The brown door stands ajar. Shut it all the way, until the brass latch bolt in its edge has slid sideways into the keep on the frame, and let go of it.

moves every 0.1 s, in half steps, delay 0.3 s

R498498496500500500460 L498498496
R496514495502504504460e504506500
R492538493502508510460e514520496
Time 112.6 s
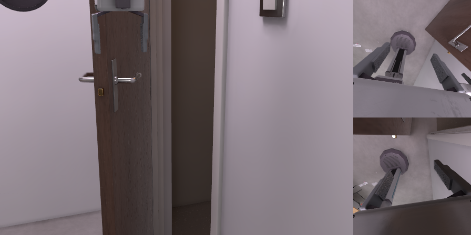C516 R466527494500600500594500535104e504440450 L372491499500600500594500535104e344411433

R489568490503514516460e533554496
R483594488506520522460e547590498
R477608489508526523460e546600499
R471610489509528520460e534584502
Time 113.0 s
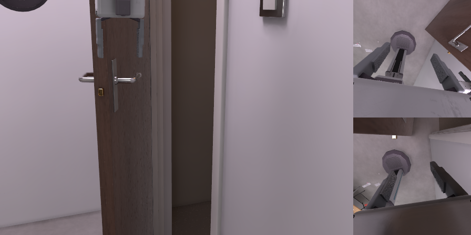C516 R464535493494600501595506530076e508445449 L372491499500600500594500535104e344412433

R466606489508528518460
R465606490509528516460
R464606493510530513460
R463606495511532510500
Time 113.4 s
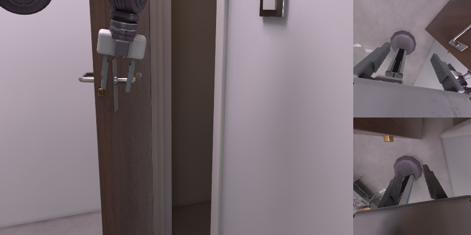C516 R460555492481598508597518514045e514460449 L373491500500600500594500535104e344411433

R462608500511534506500
R462606504512534503500
R461604507515534500500
R460600509516536497500
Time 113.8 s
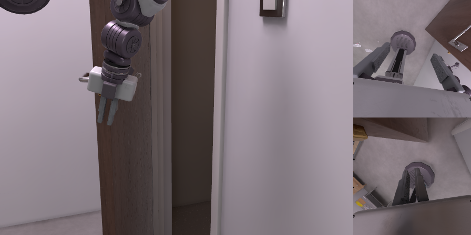C516 R451581491476595521596527492004e516479456 L372491499500600500594500535104e344411433

R462596513515538495500
R464592517516538492500
R468584521516536488500
R471578524516534486500
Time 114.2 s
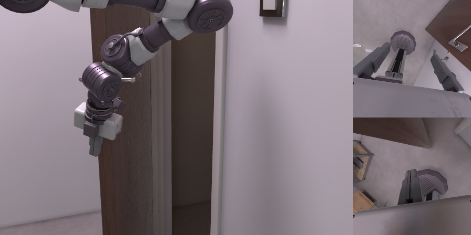C516 R443602494484592536591528470000e512505463 L372491500500600500594500535104e344411433

R476568529515534484500
R479564532516534482500
R483558534515534480500
R487550539514532478500
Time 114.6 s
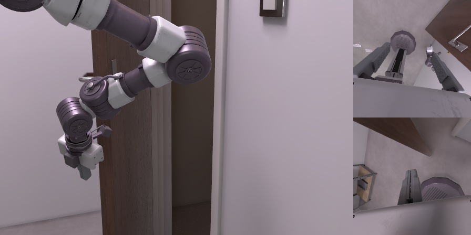C516 R438617498499589546585525453000e504525463 L372491499500600500594500535104e344411433

R492544539514530478500
R494538540515530475500
R497532541515530475500
R497528541513528476500
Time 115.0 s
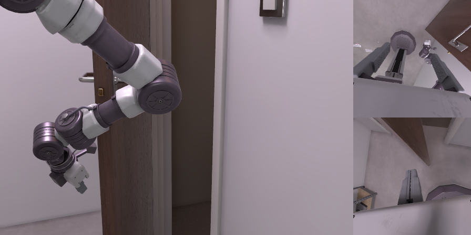C516 R435629506523582551575518437000e489543467 L372491500500600500594500535104e344411433

R502524543512528474500
R505522544512528474500
R505516544512526474500
R507512539511524477500
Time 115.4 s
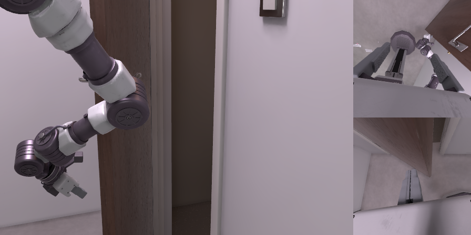C516 R434636515548571552563513424000e471553471 L372491500500600500594500535104e344411433

R506506532510520482500
R506504523507514486500
R505500515505508491500
hold
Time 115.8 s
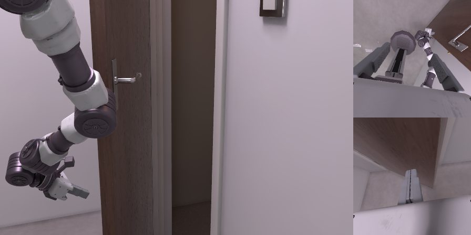C516 R435640524570555546549510413000e448560474 L372491500500600500594500535104e345411433

R500498500
hold
hold
hold
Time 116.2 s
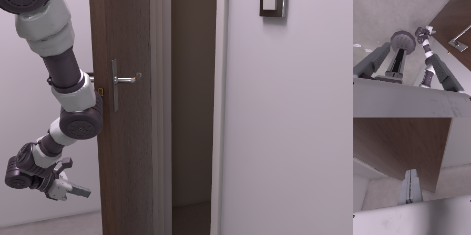C516 R436640527573552544546510412000e444561474 L372491499500600500594500535104e345411433

hold
R498496496
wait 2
R503496497
R515496495
R530494493
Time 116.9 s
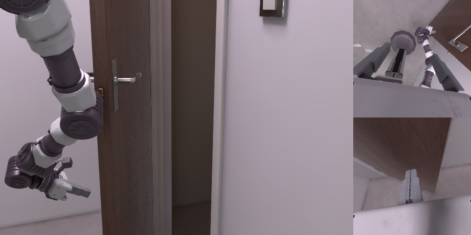C516 R436640526573552544546510412000e444560474 L372491499500600500594500535104e345411433

R537494490
R539494489
R537494490
R540494491
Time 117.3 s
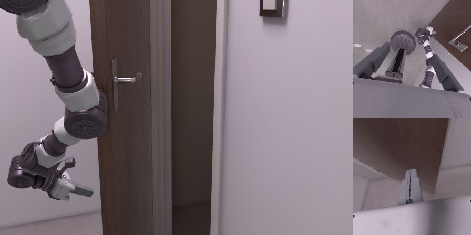C516 R439640526573552544546510412000e447560474 L372491500500600500594500535104e345411433

R551496492502500499500
R572498493
R585498494
R592498495502502499500
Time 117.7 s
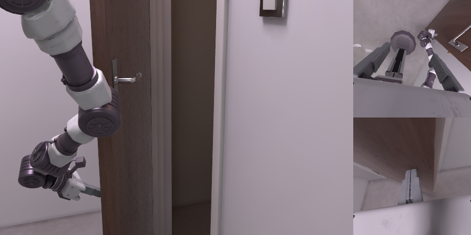C516 R448639524573552545547510412000e457558473 L372491500500600500594500535104e344411433

R596496498504502498500
R595496500
R590496505502502499500
R591498506502502499500
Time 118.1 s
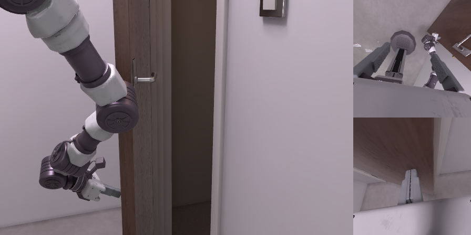C516 R463639523573551545546511412000e466555472 L373491499500600500594500535104e345411433

R592498508
R593496510502502499500
R590496514504502500500
R586496515
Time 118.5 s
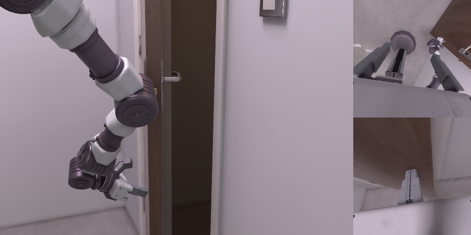C516 R482639524574550545545512412000e477551470 L372491499500600500594500535104e344411433

R577498515e520486500
R570496514502500499500
R560496514
R554496512
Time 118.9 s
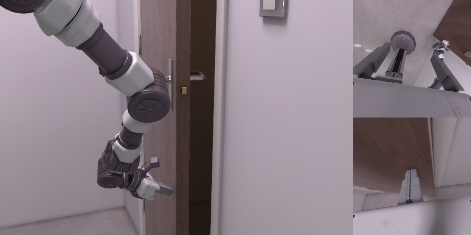C516 R501639528574549545544514411000e483547467 L373491499500600500594500535104e344411433

R545496512
R540496510502502499500
R532496507
R525498506
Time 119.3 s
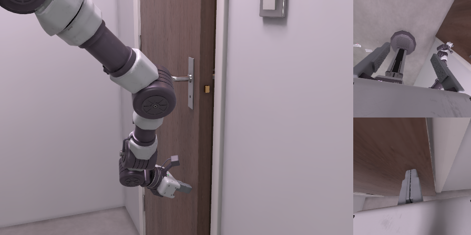C516 R516639531575549545544514412000e486545467 L372491500500600500594500535104e344411433

R522496505
R522496505
R526496508502500499500
R531496510
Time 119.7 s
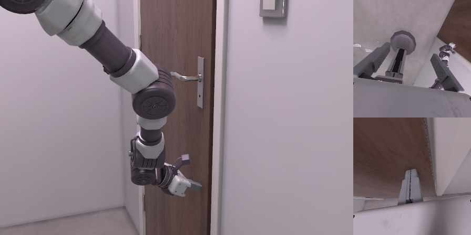C516 R522639533575548545544515411000e486546467 L372491499500600500594500535104e344411433

R528496509
R526496508 L504500498
R521496508
R512496503
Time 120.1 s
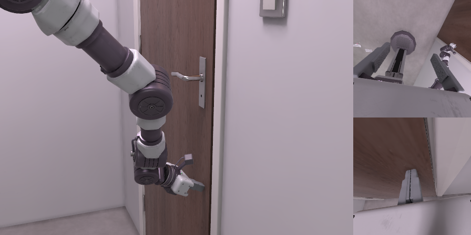C516 R523639534575548545544515411000e485546467 L372490499500600500594500535104e345412433

R512496503 L497498497
R515496504
hold
R518496505
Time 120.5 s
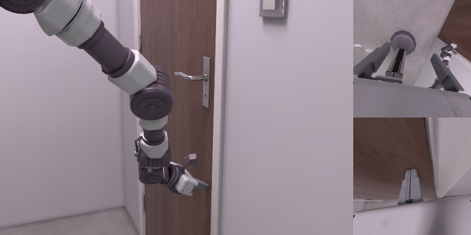C516 R526639535575548545544515411000e485546467 L372491499500600500594500535104e345412433

R518496505502498499500
hold
hold
R498492496502500499540e507490506
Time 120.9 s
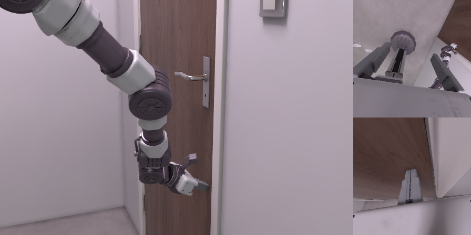C516 R526639535575548545544515411000e485547467 L372491499500600500594500535104e345412433

R475486485502500499540e516484501
R444482473500500500540e521482497
R421480464500500500540
R413478459500500500540
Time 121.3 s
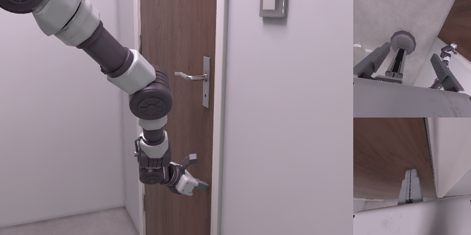C516 R526639535575548546544516412001e485546467 L372491500500600500594500535104e345412433

R415478460500500500540
R423482463500500500540 L499500498
R432486467502500499540
R443488471501500497540
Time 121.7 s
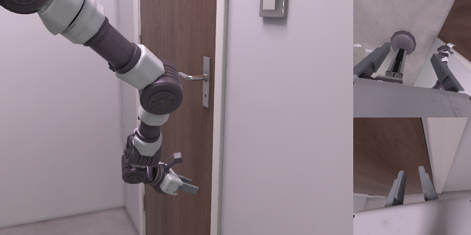C516 R510635527575549546544516412041e490542466 L372491499500600500594500535104e344411433

R454490477499500498540 L500498496
R472492487
hold
hold
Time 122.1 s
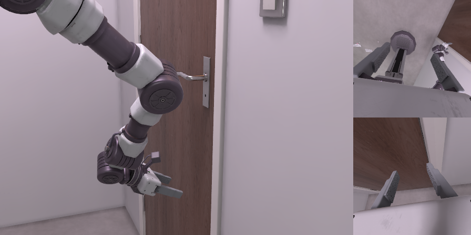C516 R497632521575548546544515412077e489543467 L373491500500600500594500535104e344412433

hold
hold
hold
hold
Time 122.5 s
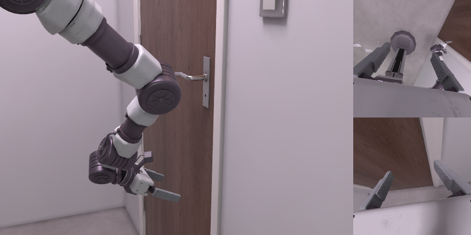C516 R495632520575548546544515412103e488543467 L372491499500600500594500535104e344412433

hold
hold
hold
hold
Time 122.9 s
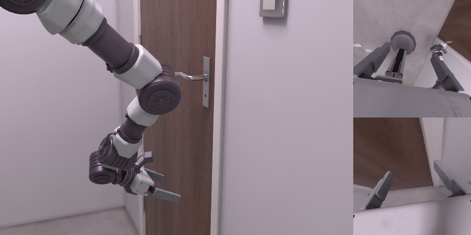C516 R495632520575548546544515412103e488543467 L372491499500600500594500535104e344412433

hold
hold
hold
hold
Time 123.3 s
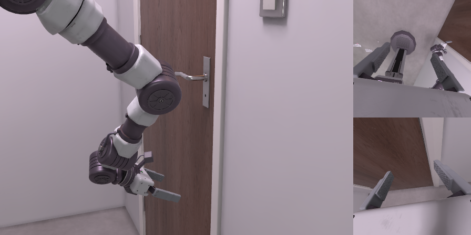C516 R495632520575548546544515412103e488543467 L373491499500600500594500535104e344412433

done
